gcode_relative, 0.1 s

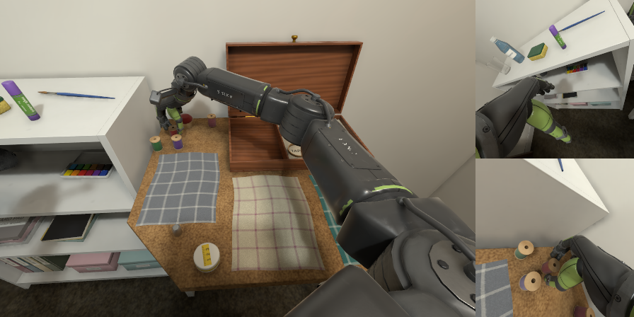R 677 -154 37, 1 0 -100, 91 41 1, 39, tips 15 20 125, 23 74 125, 6 74 125, -10 40 66, -21 39 60. L 499 251 185, 0 0 -100, -100 0 0, 96, tips 15 12 123, 21 -106 124, 4 -106 125, -13 -107 122, -28 -104 102. Base. Head -31 43. Camera 93 -42 426, 62 -38 -68, -52 -85 0

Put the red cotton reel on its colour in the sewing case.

T1 G91 G1 X-0.5 Y0.2 Z-0.1
